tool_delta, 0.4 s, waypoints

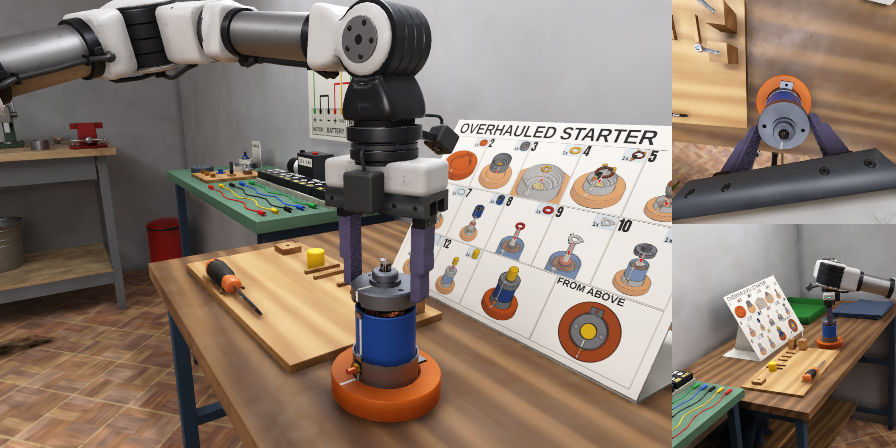R 46 172 438, 1 100 0, 79 -1 -62, 68. Camera 298, 0 25 97, 100 2 0

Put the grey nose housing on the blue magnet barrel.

R500500502500500500491
